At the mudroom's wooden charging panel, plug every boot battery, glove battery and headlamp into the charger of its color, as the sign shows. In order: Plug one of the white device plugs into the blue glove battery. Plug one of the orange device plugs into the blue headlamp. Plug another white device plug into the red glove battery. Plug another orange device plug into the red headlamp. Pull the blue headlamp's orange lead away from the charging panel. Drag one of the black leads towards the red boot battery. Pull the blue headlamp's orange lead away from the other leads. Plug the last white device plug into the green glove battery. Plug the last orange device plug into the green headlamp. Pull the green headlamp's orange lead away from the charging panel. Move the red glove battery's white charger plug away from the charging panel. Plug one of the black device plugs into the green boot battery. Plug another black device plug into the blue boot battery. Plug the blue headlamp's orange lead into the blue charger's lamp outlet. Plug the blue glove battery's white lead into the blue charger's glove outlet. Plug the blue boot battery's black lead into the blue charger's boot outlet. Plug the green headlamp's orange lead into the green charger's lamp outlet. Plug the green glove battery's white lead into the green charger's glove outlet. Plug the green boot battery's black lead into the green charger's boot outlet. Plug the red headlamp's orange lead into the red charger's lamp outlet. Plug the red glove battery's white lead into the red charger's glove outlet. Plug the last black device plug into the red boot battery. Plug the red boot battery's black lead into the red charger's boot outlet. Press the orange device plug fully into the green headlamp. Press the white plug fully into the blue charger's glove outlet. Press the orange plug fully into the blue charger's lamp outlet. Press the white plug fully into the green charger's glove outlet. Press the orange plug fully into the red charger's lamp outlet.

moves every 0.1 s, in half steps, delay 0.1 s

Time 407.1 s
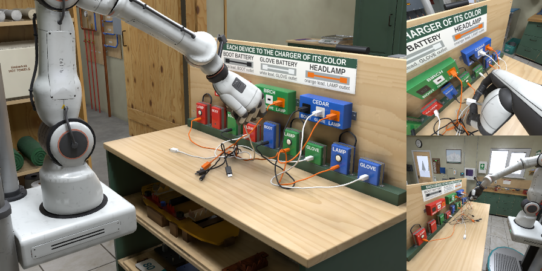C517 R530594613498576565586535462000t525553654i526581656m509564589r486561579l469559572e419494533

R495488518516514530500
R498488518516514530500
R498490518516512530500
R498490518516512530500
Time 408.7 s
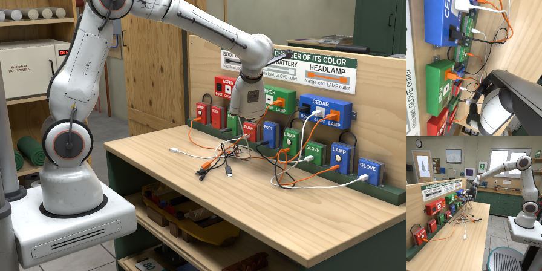C517 R533587630480519596506598482000t525553654i526581656m509564589r486561579l469559572e450502542

R517508511517506521500
R513508509511504512500
R505502503
R500498500502500501500
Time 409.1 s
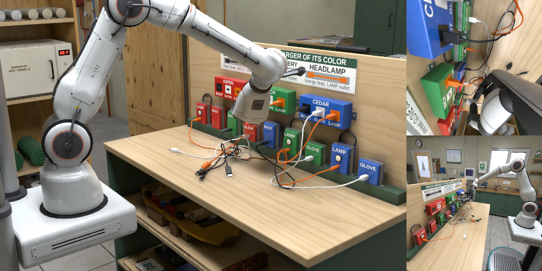C517 R537587633482506598492599492000t525553654i526581656m509564589r486561579l469559572e456505544

hold
hold
hold
hold
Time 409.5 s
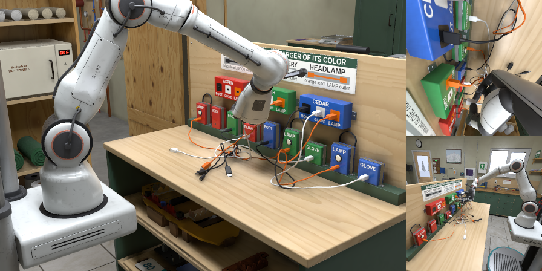C517 R537587633482506598492599493000t525553654i526581656m509564589r486561579l469559572e457506544

R497498498
R502498501
R520500509494502501500
R535502516492502502500
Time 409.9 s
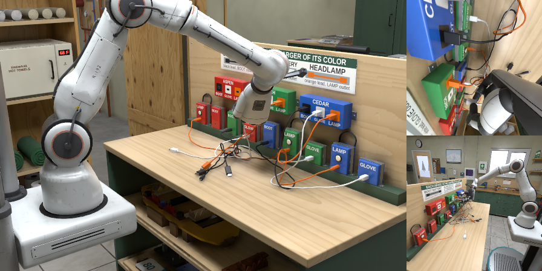C517 R539588634482507598491599491000t525553654i526581656m509564589r486561579l469559572e458506544

R525500512
R508500506
R498498499
R497498498500502500500t502519490i504481489
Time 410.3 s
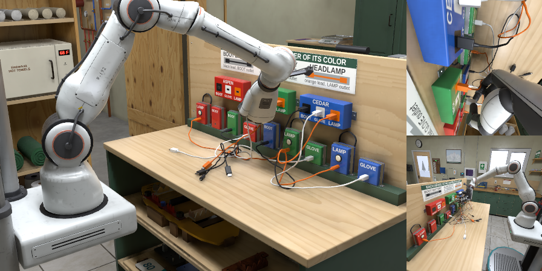C517 R542588636482509598491599489000t525553654i526581656m509564589r486561579l469559572e461508546

Rt501515493i503485492m500501498r499501498l500501498
Rt500511496i502489495
R503498499m500500499r500501499l500501500
R511498505m500500501r500500501l501500501
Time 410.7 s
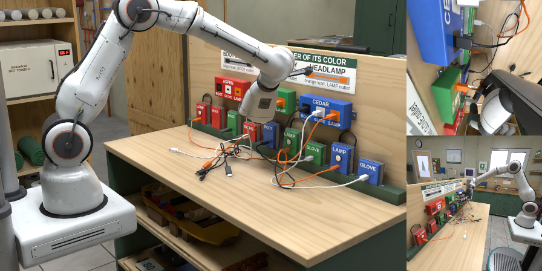C517 R542588636483509598491599489000t525553654i526581657m509565587r485562578l468560571e460508546

R518498510
R515496510
R510496507t502513494i503486493m500500501l501499501
R507496504t502515492i503484491
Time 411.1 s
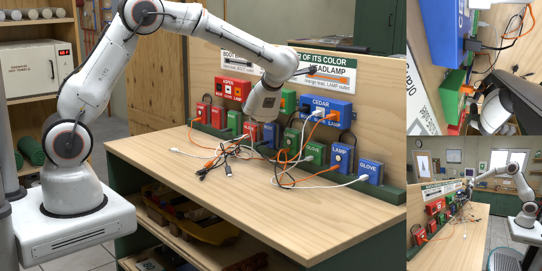C517 R546588638483510598490599489000t525553654i526581657m509565588r486562579l469560572e463510547

R505498503502500501500t502518491i503482490
R505498503t501514493i503486492m500500499r500500499l500500499
R505498503t501512494i502487493
Rt502514493i503485492l501500500
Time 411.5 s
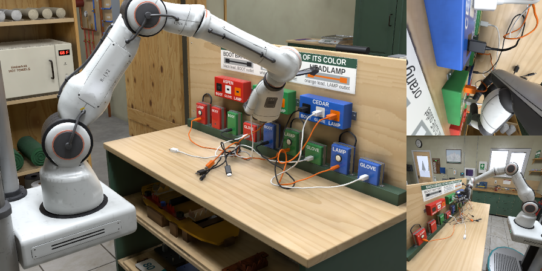C517 R547588639483509598490599489000t524553654i526581657m509565588r486561578l468560571e465511548

Rt503517492i504483491m500500501
R499496502500500500500t504519490i504480489r500500501
Rt504521489i503478487
R500496500t505525486i502474483
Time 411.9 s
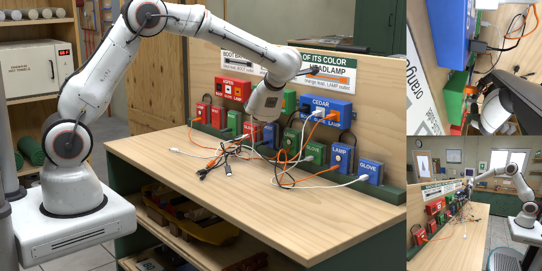C517 R547588639483509598489599489000t523554654i527581657m509565589r486561579l469559572e465511548

R502498501502500501500t506529483i505470480
R502498504t507530482i507469479
R504496505t507530481i507469478
R503496507499500502500
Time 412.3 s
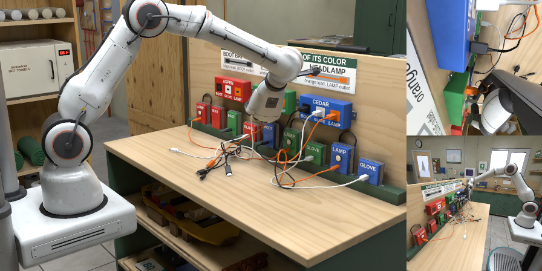C517 R548588639483508598488599490000t521555654i526582658m509565589r486561579l469559572e466512548

R504496508
R506496509
R506496509
R507496507
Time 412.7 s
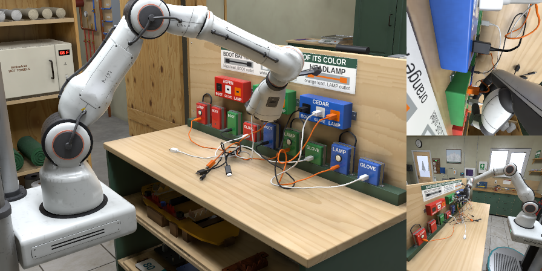C517 R549588640483509598487599489000t520555653i525582658m509565589r486561579l469559572e467513549

R507496507
R509496508
hold
hold
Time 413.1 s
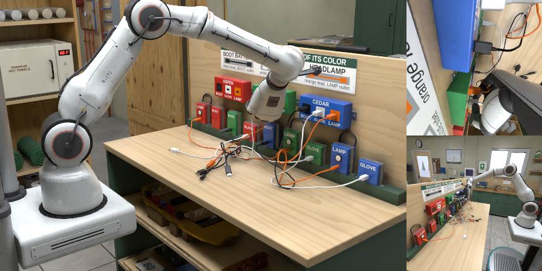C517 R549588640483509598487599489000t520556653i525582658m509565589r486561579l469559572e467513549

R509496508
R510496509
R510496509
R510496509
R507496507
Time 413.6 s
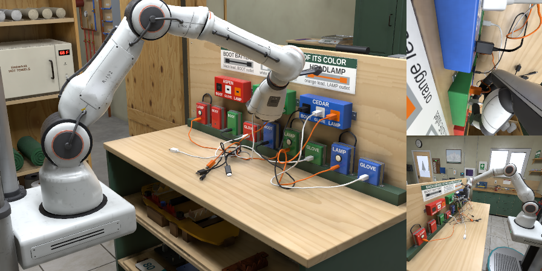C517 R550588641483509598487599489000t519556653i525582658m509565589r486561579l469559572e468514549

hold
hold
R503496502
R499496497503498499500t509528484i507469479m500499500
Rt508520489i505477485m500498504r500499502l501499502
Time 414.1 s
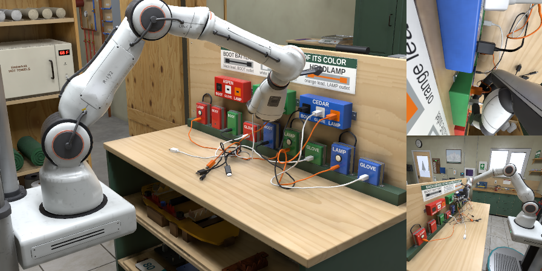C517 R550588641484509598487599489000t520556653i525582658m509565589r486561579l469559572e467514549

Rt506503497i502493494m500499508r500498506l501497508
Rt504491501i499506498m500497512r500495510l501498508
Rt504489502i499508499m500497508r500497510l501498509
Rt502489502i498508500m500498506r500499507l501499506
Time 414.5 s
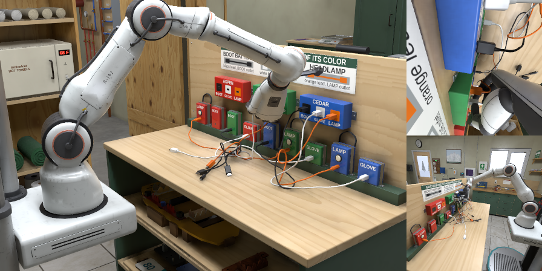C517 R550588641483508598487599490001t524551653i525585656m509561599r486557588l469557580e468514549

Rt500495501m500500503r500500503
Rt500499500m500501503r500500502
Rt500501500
Rm499501502
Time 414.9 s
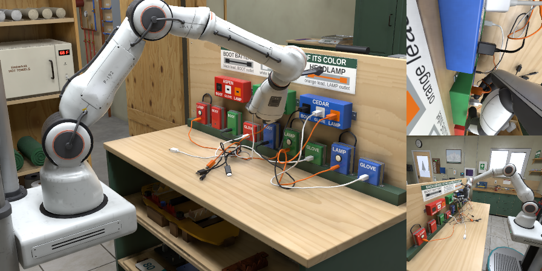C517 R550588641483508598487599490011t524544655i524591656m509561605r486557594l470556585e468514549

Ri500499500
Rm500501501
hold
R497498498i500498500
R494498494
R490498486i500498500
R488500475
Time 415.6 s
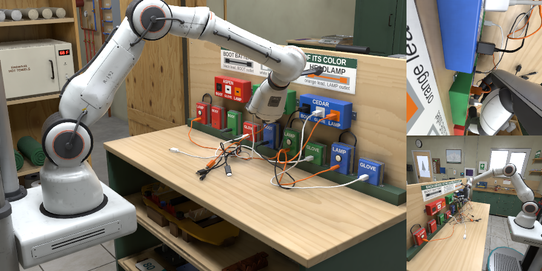C517 R549588640483508598487599490010t524544655i525589657m509561605r486557594l470556585e467513548

R483500464t500497500i500503500
R472496452
R458488445497500501500t500497500
R451480448491502506500
